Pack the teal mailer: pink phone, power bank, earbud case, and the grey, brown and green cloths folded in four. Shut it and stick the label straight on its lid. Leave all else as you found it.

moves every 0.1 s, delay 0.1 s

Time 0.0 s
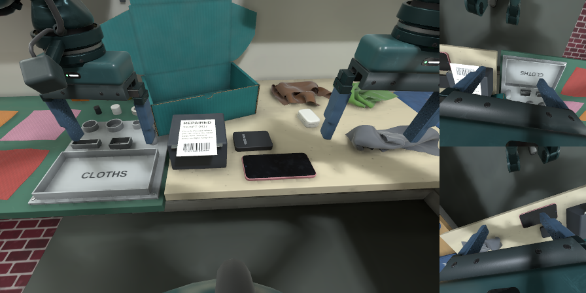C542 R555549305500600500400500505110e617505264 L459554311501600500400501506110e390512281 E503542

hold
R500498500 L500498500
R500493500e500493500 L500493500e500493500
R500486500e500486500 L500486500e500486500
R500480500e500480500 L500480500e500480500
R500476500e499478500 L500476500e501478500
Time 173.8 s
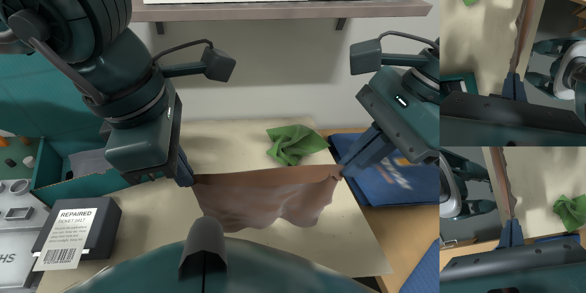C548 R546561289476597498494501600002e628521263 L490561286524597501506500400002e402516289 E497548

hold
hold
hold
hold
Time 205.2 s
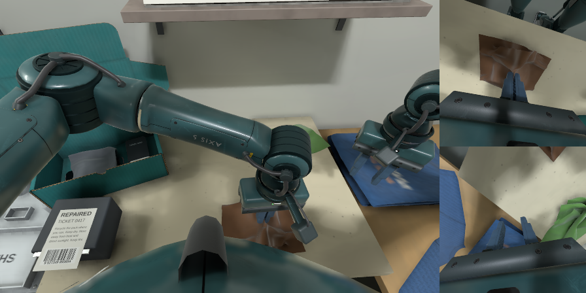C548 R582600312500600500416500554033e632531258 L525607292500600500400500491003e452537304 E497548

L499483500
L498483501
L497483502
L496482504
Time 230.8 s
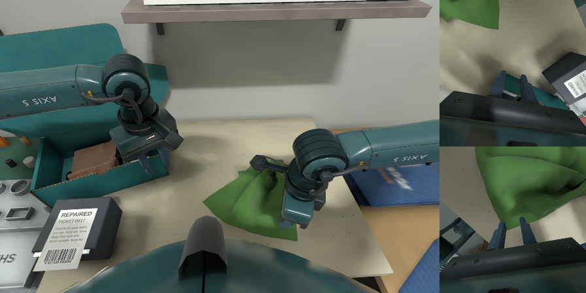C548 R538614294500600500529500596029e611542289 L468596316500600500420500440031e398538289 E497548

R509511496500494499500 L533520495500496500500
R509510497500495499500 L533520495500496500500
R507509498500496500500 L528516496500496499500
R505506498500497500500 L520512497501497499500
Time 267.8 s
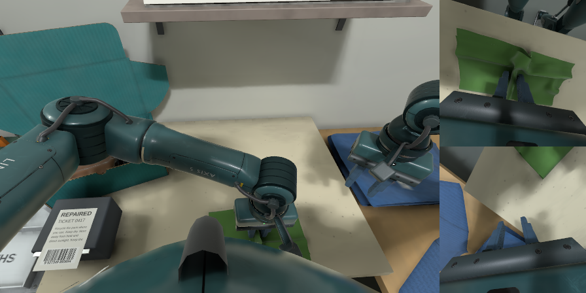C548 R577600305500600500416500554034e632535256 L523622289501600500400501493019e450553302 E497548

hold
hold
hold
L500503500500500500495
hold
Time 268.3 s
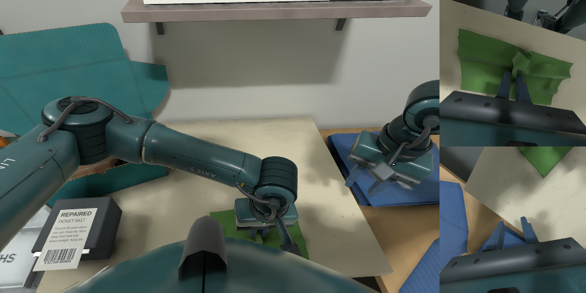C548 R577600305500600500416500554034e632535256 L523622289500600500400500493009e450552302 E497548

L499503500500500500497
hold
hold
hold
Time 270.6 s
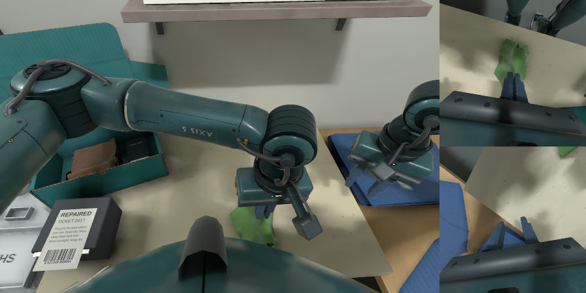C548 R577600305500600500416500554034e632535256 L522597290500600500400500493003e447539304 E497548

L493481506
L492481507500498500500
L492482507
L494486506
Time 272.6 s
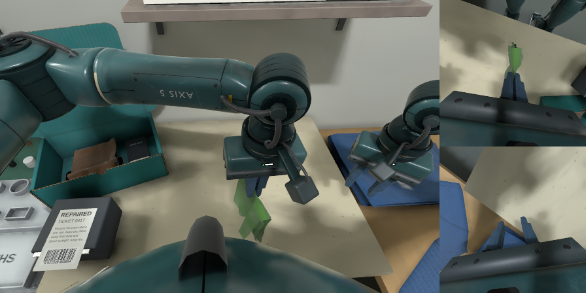C548 R577600305500600500416500554034e632535256 L517585294499600500401499489003e443533304 E497548

hold
hold
L494495502500499499500
L487489505
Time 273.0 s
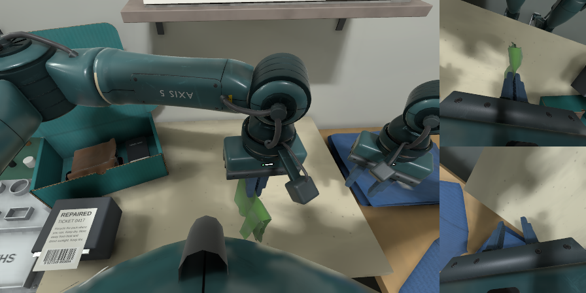C548 R577600305500600500416500554034e632535256 L516585295500600500401500489003e442533304 E497548

L479481509500498500500
L473477512500498500500
L471476513500498500500
L469477513500498500500
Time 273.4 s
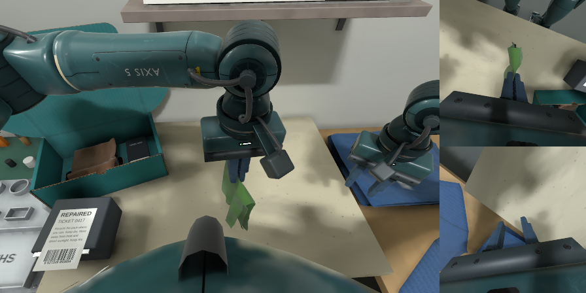C548 R577600305500600500416500554034e632535256 L506576299501600500401501486003e431529303 E497548

L469479513500497500500
L467483513500497500500
L466488513500498501500
L464491513500498501500
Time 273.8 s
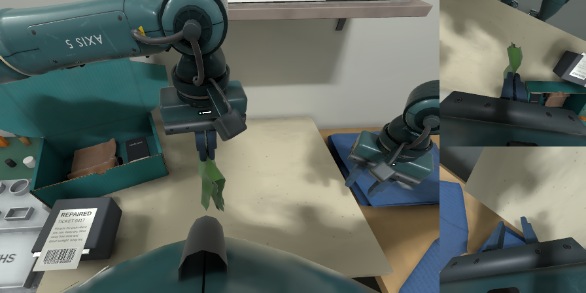C548 R577600305500600500416500554034e632535256 L493569305501600500402501483003e418526299 E497548

L463495513500497500500
L462498513500497500500
L461500513500497500500
L461500514500497501500
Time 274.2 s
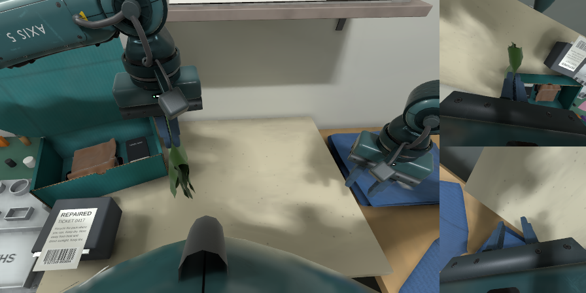C548 R577600305500600500416500554034e632535255 L477567310501600500402501479003e404528293 E497548

L461500514500497501500
L461500513500497500500
L461500513500497500500
L461501513500497500500
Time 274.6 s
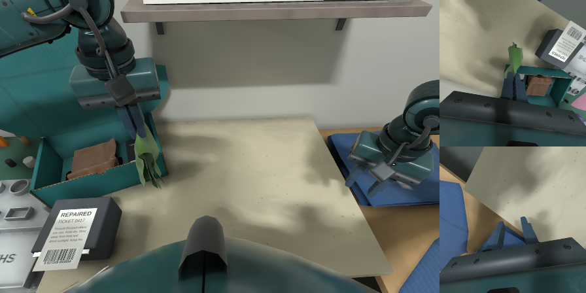C548 R577600305500600500416500554034e632535255 L460567316501600500403501475003e393530285 E497548

L461501514500497501500
L461500514500497501500
L462500513500497500500
L462500513500497500500
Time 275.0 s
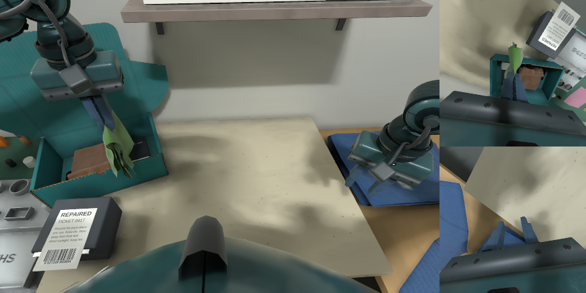C548 R577600305500600500416500554034e632535255 L446568321500600500404500471003e387531280 E497548

L461500513500497500500
L461500514500497500500
L461500513500497500500e490497486
L461500513500497501500
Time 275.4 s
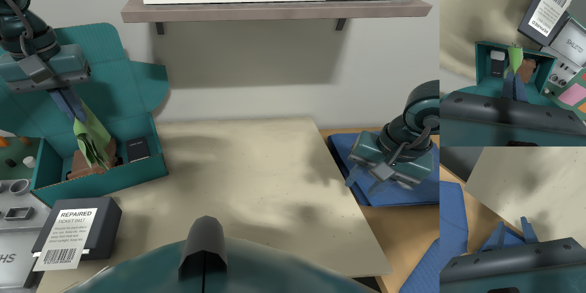C548 R577600305500600500416500554034e632535255 L428568327501600500406501467003e380531271 E497548

L462501512500497501500
L464503510500498500500
L466505506500498500500
L469506501
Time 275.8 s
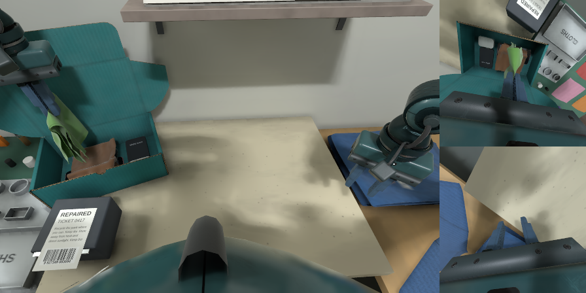C548 R577600305500600500416500554034e632535255 L413569331501600500407501464003e378532267 E497548

L473509497
L477512495
L482515495
L487517496
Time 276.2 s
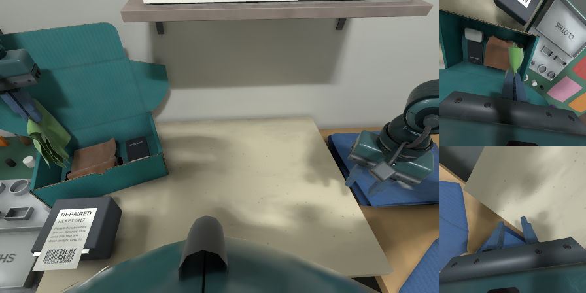C548 R577600305500600500416500554034e632535255 L403573330501600500407501463003e374534261 E497548

L493520498
L497521499
L500518500
L500513500
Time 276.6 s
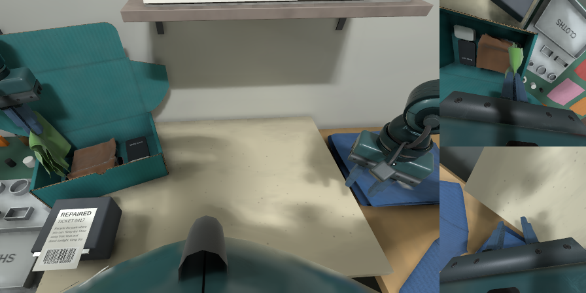C548 R577600305500600500416500554034e632535255 L401582329501600500407500463003e373536260 E497548

L500507500
hold
hold
hold
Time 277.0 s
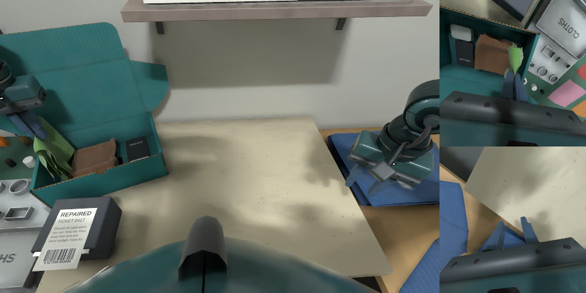C548 R577600305500600500416500554034e632535256 L401583329501600500407500463003e373537259 E497548

hold
hold
hold
hold
L502501501500500501500
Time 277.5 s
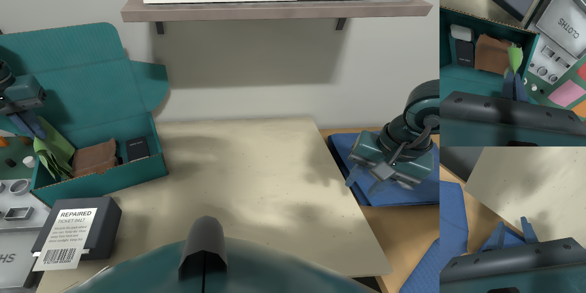C548 R577600305500600500416500554034e632535256 L401583329501600500407500463003e373537259 E497548

L505503502500500502500
L508505504499500504500
L509507505498499505500
L510507505497499506500
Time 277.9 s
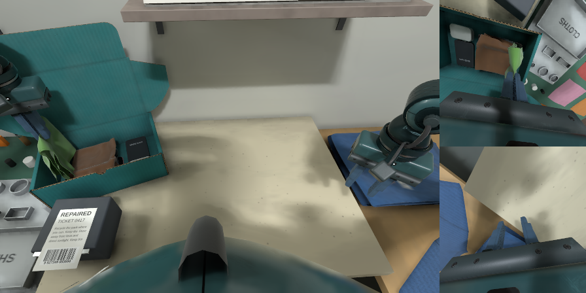C548 R577600305500600500416500554034e632535256 L403585330497600499407497463003e375537263 E497548

L510508505498500506500
L510508505498500506500
L510508504498500505500
L509508504498500506500
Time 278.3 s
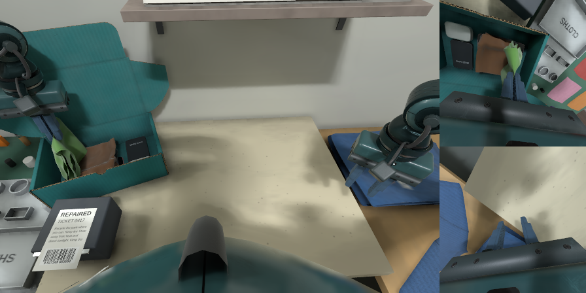C548 R577600305500600500416500554034e632535256 L407588332488599495408487463003e379538269 E497548

L509509504498500506500
L509509504498500506500
L509510503498500505500
L509510504498500505500
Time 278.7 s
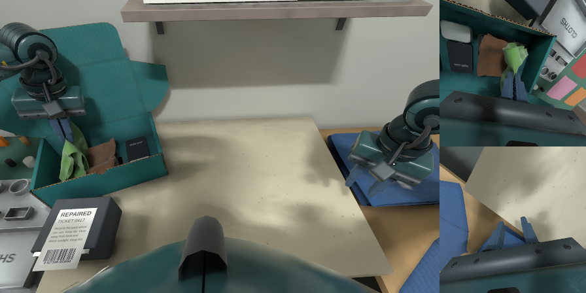C548 R577600305500600500416500554034e632535256 L411592334480598493409479463003e383539274 E497548

L508510504498500505500
L508510504498500506500
L509510503498500506500
L509509503498500506500
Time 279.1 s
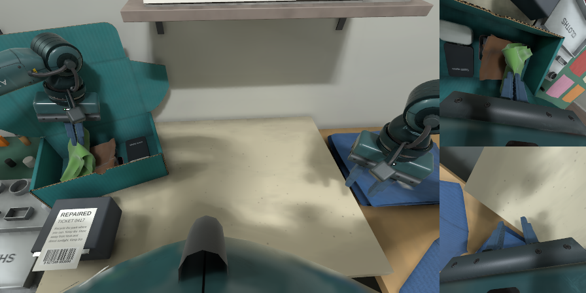C548 R577600305500600500416500554034e632535256 L415596335472596490411471464003e387540280 E497548

L509509504498500505500
L509509504498500505500
L509509503498500505500
L509510503498500506500e515499513
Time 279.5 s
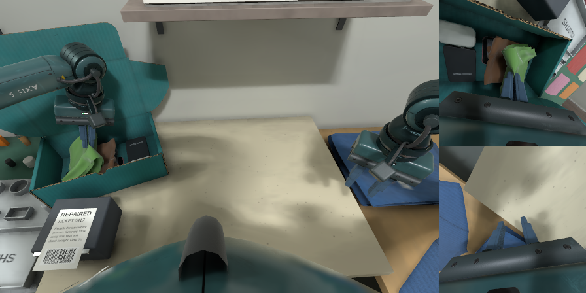C548 R577600305500600500416500554034e632535256 L418600337465593487414463465003e393542285 E497548

L508510504498500506500e516495514
L509509504498500505500e516497513
L509509504498500505500e516499512
L509509503498500505500e518499513
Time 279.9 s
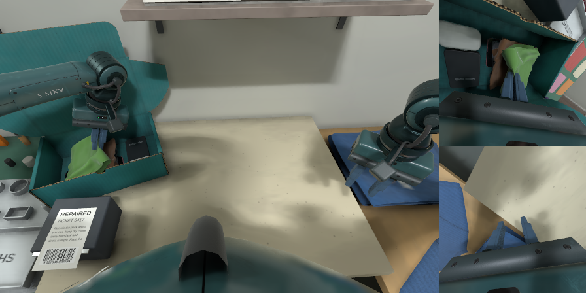C548 R577599305500600500416500554034e632535255 L422604338458589484417455466003e399541290 E497548

L508509503498500506500e518500512
L507507503498500505500e515499509
L505505503e512499507
L503502502499500501500e506498503
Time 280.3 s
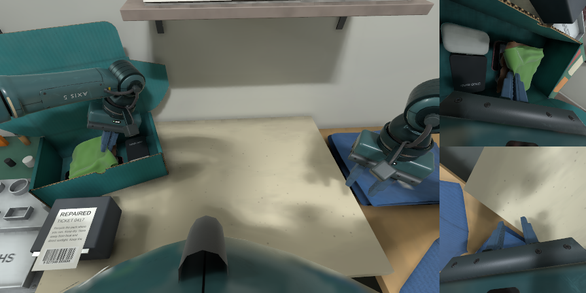C548 R577599305500600500416500554034e632534255 L425607339451585481421448468003e406540294 E497548

hold
hold
L500499500
hold
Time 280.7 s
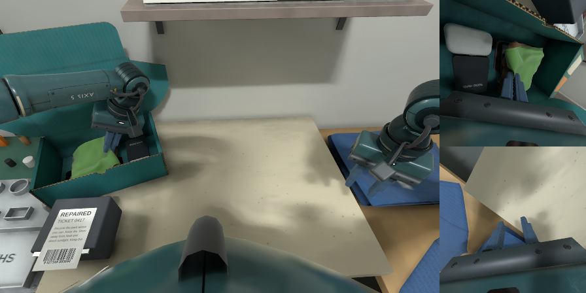C548 R577600305500600500416500554034e632535255 L426608340451585480421447468003e406540295 E497548

L500501500500500500516
hold
L500500500
hold
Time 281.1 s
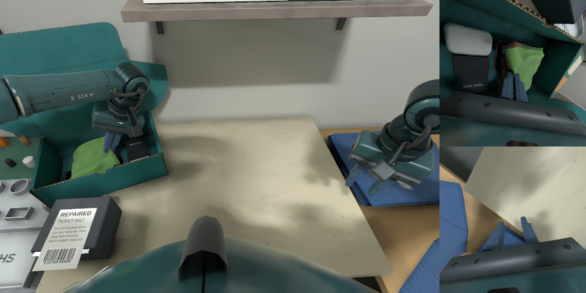C548 R577600305500600500416500554034e632535255 L426608340451585480421447468003e406540295 E497548

hold
hold
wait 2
L501497501
L503494501
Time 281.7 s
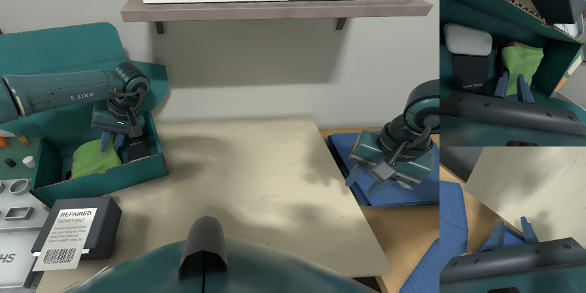C548 R577600305500600500416500554034e632535256 L426608340451585480421447468019e406540295 E497548

L506490502501500499500
L508487503501500498500e503488502
Re500499501 L507485503501500497500e500484501
L506485501501500496500e496487499
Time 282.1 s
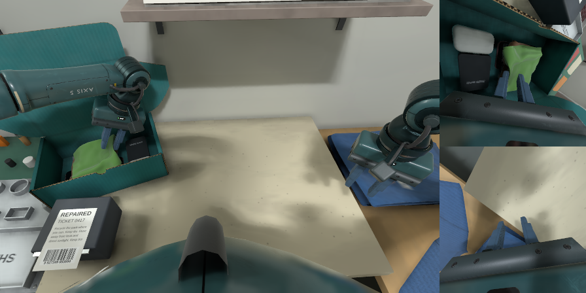C548 R577601305500600500416500554034e632535256 L428605341453586481420449468019e407537295 E497548

L503487499502500494500e489490493
L501484498504500491500e483489490
L498485495505500488500e476492485
L496486493505500486500
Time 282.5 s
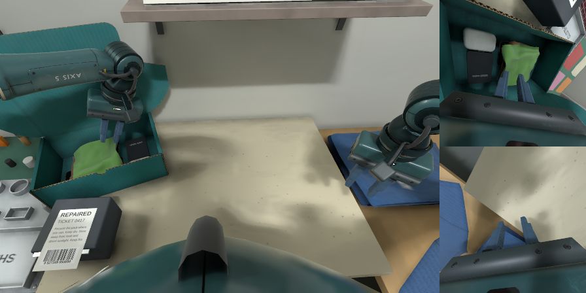C548 R577600305500600500416500554034e632535256 L429597340462591485415459466019e401532291 E497548

L494485492506500485500
L494484492506500484500
L494484492506500484500
L494485493506500485500
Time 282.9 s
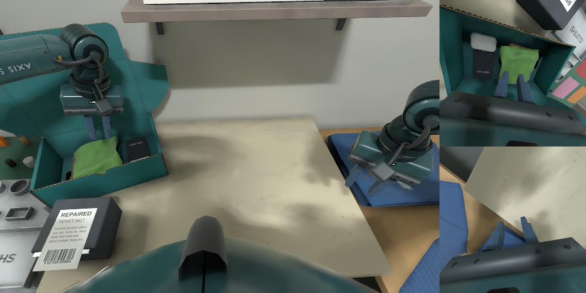C548 R577600305500600500416500554034e632535256 L427591337483598493409482463019e388531281 E497548

L496488494505500487500
L497491495503500490500
L498495498502500495500
hold
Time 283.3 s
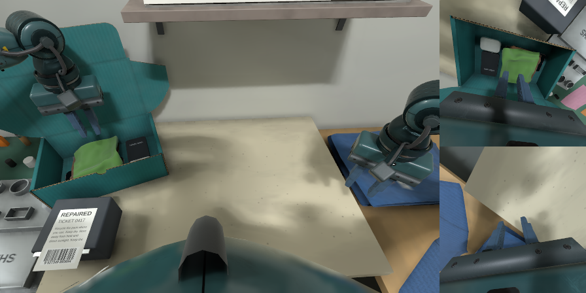C548 R577600305500600500416500554034e632535256 L425586335499600500407499463019e382531274 E497548

L500500500
hold
L501500500500500500519
L507501501500500498500
L516503503501500496500
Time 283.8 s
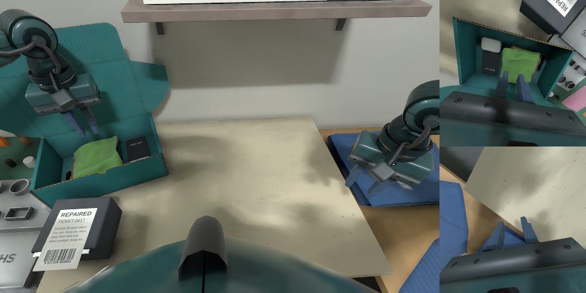C548 R577600305500600500416500554034e632535256 L425586335500600501407500463028e382531273 E497548

L525504504502500494500
L532505505503500493500
L535505505503500492500
L535505506503500492500
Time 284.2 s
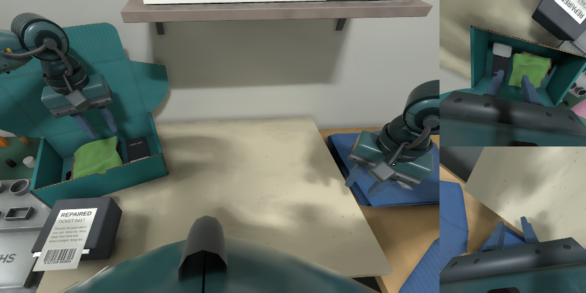C548 R577600305500600500416500554034e632535256 L436588337509600504408510463038e384533277 E497548

L533506506502500493500
L531507506502500495500
L527508506501500496500
L524508507
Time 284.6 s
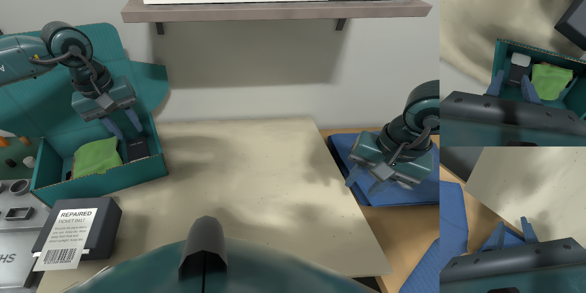C548 R577600305500600500416500554034e632535256 L450590339517598506409519463038e389536282 E497548

L520509507
L517511506500501501500e513500512
L512513504500500503500
L509513503499500504500
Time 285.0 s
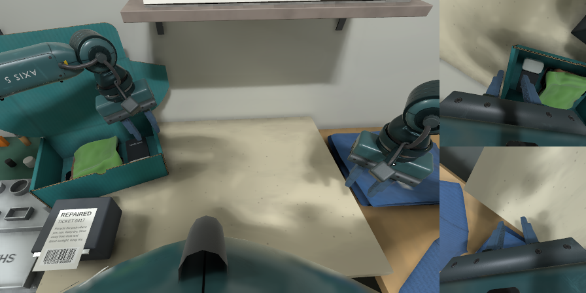C548 R577599305500600500416500554034e632535255 L458594342518598506409519464038e394536287 E497548

L505515502498500506500
L502516501497500507500
L501517500497500508500
L500516500497500508500
